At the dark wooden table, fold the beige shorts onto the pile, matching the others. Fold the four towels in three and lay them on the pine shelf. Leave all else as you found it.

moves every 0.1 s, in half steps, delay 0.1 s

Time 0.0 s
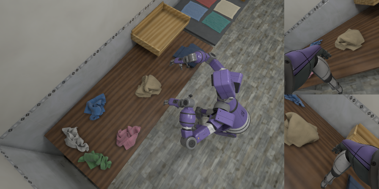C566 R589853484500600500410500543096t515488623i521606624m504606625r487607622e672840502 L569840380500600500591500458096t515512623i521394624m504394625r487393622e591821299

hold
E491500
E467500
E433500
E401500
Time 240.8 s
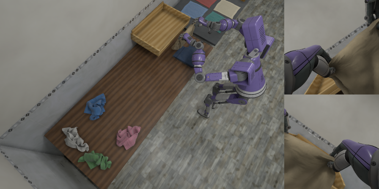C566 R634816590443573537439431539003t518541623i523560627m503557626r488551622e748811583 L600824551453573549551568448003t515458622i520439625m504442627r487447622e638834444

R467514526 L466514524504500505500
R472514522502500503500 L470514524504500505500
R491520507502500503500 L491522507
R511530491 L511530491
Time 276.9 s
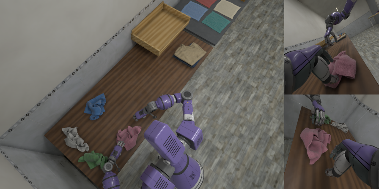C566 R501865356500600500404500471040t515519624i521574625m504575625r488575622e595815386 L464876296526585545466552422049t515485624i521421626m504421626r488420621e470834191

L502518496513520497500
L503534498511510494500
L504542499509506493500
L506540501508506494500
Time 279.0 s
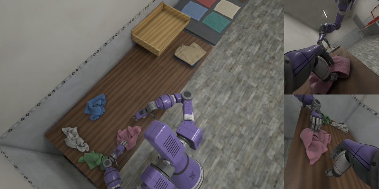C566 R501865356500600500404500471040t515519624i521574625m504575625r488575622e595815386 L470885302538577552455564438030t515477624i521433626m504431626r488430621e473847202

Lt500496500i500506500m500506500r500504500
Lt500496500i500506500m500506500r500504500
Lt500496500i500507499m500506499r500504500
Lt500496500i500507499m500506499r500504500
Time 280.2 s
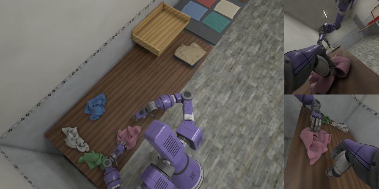C566 R501865356500600500404500471040t515519624i521574625m504575625r488575622e595815386 L470885302538577552455564438000t515466625i521451625m504451626r488445622e473847202

Lt500490497i499505498m500504498r500507500
Lt502478492i498512495m501507496r500507500
Lt503467486i497518492m501510494
Lt504464484i498519491m501510494
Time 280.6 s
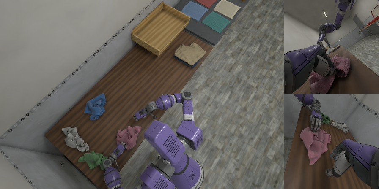C566 R501865356500600500404500471040t515519624i521574625m504575625r488575622e595815386 L470885302538577552455564438000t515465625i521452625m504452626r488452622e473847202

hold
L500502500
hold
L500502500
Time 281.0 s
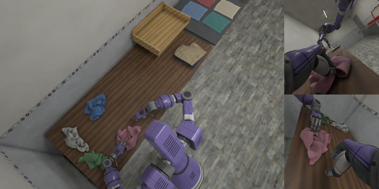C566 R501865356500600500404500471040t515519624i521574625m504575625r488575622e595815386 L470885302538577552455564438000t516463625i521451625m506453626r488453622e473847202

L500502500
L500502500
hold
L500502500
hold
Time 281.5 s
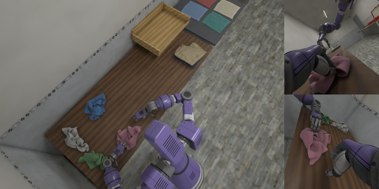C566 R501865356500600500404500471040t515519624i521574625m504575625r488575622e595815386 L470886302538577552455564438000t516463625i521451625m506453626r488453622e473848202

hold
hold
L498476501497498502500e490480490
L498452504494494505500e484464479
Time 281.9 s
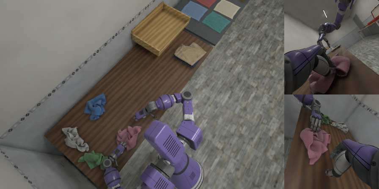C566 R501865356500600500404500471040t515519624i521574625m504575625r488575622e595814386 L470884302537578551455563437000t516463625i521451625m506453626r488453622e472846201

L498444504491492507500
R501500502 L496444505491492507500
R507494512500502500500 L491434517489488506500
R514486525500504500500 L488428530488480504500
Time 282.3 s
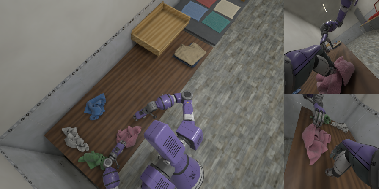C566 R502864357500600500404500471040t515519624i521574625m504575625r488575622e596814386 L468871304529583547457556429000t515463625i521451625m506453626r488453622e468838198

R518484529500504500500 L487422538488478504500
R518484529500504500500 L487420538488478504500
R516484531500504500500 L485422537488478504500
R516484531500506500500 L484420538488476504500e466454524
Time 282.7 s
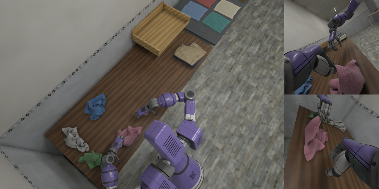C566 R506861363500600500403500474040t515519624i521574625m504575625r488575622e601811385 L465854312518588543468547418000t515462625i521451625m506453626r488453622e461829201

R518484529 L484422538487476503500
R518484529500504500500 L484422538487476503500
R518484529500504500500 L485420539488476504500
R517486528500504500500 L484420538488476504500
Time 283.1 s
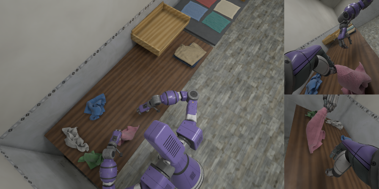C566 R509857370500600500403500478040t515519624i521574625m504575625r488575622e606808384 L461837320508593537482538409000t516462625i521451625m506453626r488453622e454821209

R511492517500504500500 L485418532494480502500
L485418527501484502500
R500500500 L484416525503484500500
L484412528504484499500
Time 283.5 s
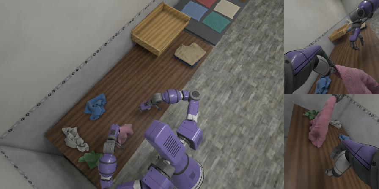C566 R511856372500600500402500479040t515519624i521574625m504575625r488575622e608807384 L458821326502593535493535407000t516462625i521451625m506453626r488453622e451816217

L484414528506484501500
L485414527504484502500e488452540
L485414527503486500500
L485412527504486499500
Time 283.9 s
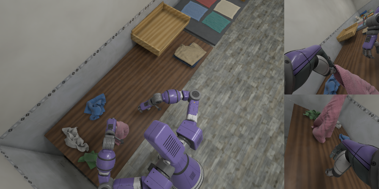C566 R511856372500600500402500479040t515519624i521574625m504575625r488575622e608808384 L454799333498592538505538408000t516462625i521451625m506453626r488453622e447804230

L484414528506484501500
L484416528504484502500
L485414527504484502500
L486420524504486499500
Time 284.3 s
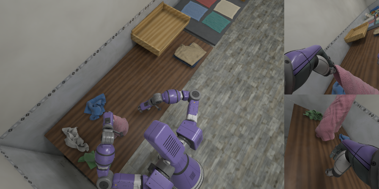C566 R511856372500600500402500479040t515519624i521574625m504575625r488575622e608808384 L450782338493591540514541410000t516462625i521451625m506453625r488453622e447796238

L491452515503492500500
hold
hold
hold
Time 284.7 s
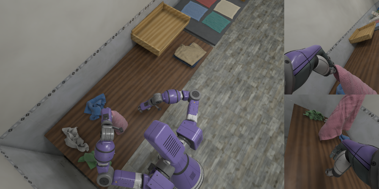C566 R511856372500600500402500479040t515519624i521574625m504575625r488575622e608808384 L449774341491591541519542411000t516462625i521451625m506453625r488453622e448789244

hold
hold
hold
hold
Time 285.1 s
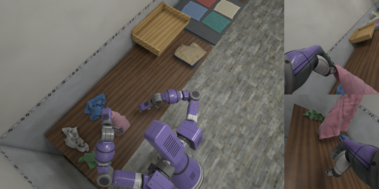C566 R511856372500600500402500479040t515519624i521574625m504575625r488575622e608808384 L449774341491591541518542411000t516462625i521451625m506453625r488453622e448789243

L500498500
hold
hold
hold
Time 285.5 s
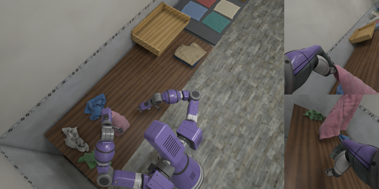C566 R511856372500600500402500479040t515519624i521574625m504575625r488575622e608808384 L449774341491591541518542411000t516462625i521451625m506453625r488453622e448789243

hold
hold
hold
hold
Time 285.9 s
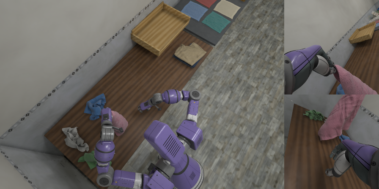C566 R511856372500600500402500479040t515519624i521574625m504575625r488575622e608808384 L449774341491591541518542411000t516462625i521451625m506453625r488453622e448789243

hold
hold
hold
hold
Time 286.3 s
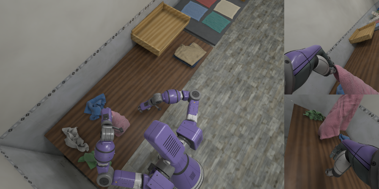C566 R511856372500600500402500479040t515519624i521574625m504575625r488575622e608808384 L449774341491591541518542411000t516462625i521451625m506453625r488453622e448789244

hold
hold
hold
hold
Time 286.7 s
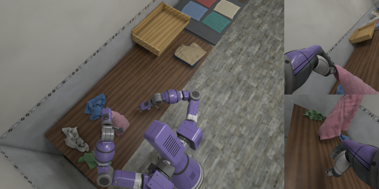C566 R511856372500600500402500479040t515519624i521574625m504575625r488575622e608808384 L449774341491591541518542411000t516462625i521451625m506453625r488453622e448789244

hold
hold
hold
hold
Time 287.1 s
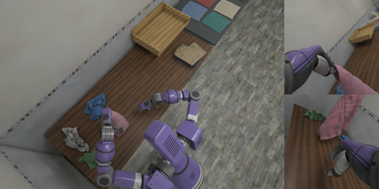C566 R511856372500600500402500479040t515519624i521574625m504575625r488575622e608808384 L449774341491591541518542411000t516462625i521451625m506453625r488453622e448789244

hold
hold
hold
hold
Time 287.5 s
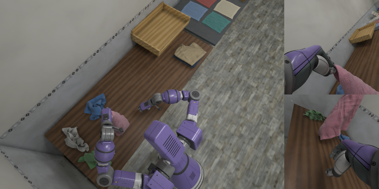C566 R511856372500600500402500479040t515519624i521574625m504575625r488575622e608808384 L449774341491591541518542411000t516462625i521451625m506453625r488453622e448789243

hold
hold
hold
hold
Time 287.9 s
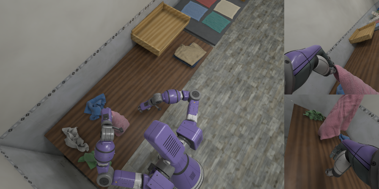C566 R511856372500600500402500479040t515519624i521574625m504575625r488575622e608808384 L449774341491591541518542411000t516462625i521451625m506453625r488453622e448789243

hold
hold
hold
hold
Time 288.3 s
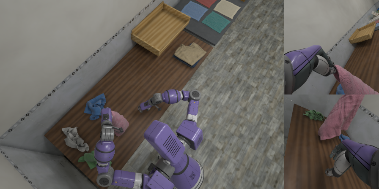C566 R511856372500600500402500479040t515519624i521574625m504575625r488575622e608808384 L449774341491591541518542411000t516462625i521451625m506453625r488453622e448789243

hold
hold
hold
hold
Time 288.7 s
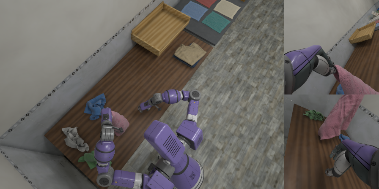C566 R511856372500600500402500479040t515519624i521574625m504575625r488575622e608808384 L449774341491591541518542411000t516462625i521451625m506453625r488453622e448789243

hold
hold
hold
hold
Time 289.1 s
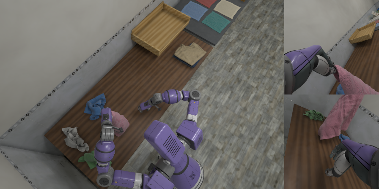C566 R511856372500600500402500479040t515519624i521574625m504575625r488575622e608808384 L449774341491591541518542411000t516462625i521451625m506453625r488453622e448789243

hold
hold
hold
hold
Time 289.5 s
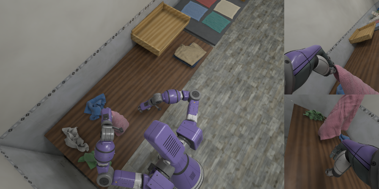C566 R511856372500600500402500479040t515519624i521574625m504575625r488575622e608808384 L449774341491591541518542411000t516462625i521451625m506453625r488453622e448789243

hold
hold
hold
hold
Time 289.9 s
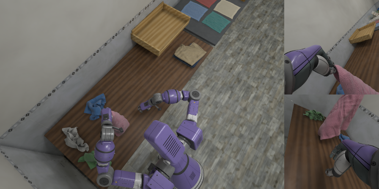C566 R511856372500600500402500479040t515519624i521574625m504575625r488575622e608808384 L449774341491591541518542411000t516462625i521451625m506453625r488453622e448789243

hold
hold
hold
hold
hold
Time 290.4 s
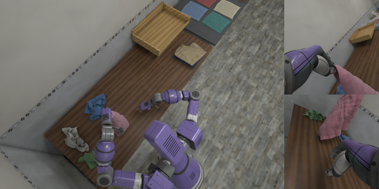C566 R511856372500600500402500479040t515519624i521574625m504575625r488575622e608808384 L449774341491591541518542411000t516462625i521451625m506453625r488453622e448789243

hold
hold
hold
hold
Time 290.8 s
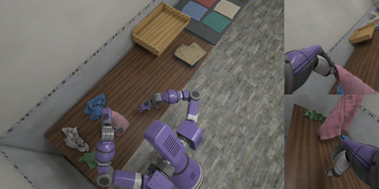C566 R511856372500600500402500479040t515519624i521574625m504575625r488575622e608808384 L449774341491591541518542411000t516462625i521451625m506453625r488453622e448789243

hold
hold
hold
hold
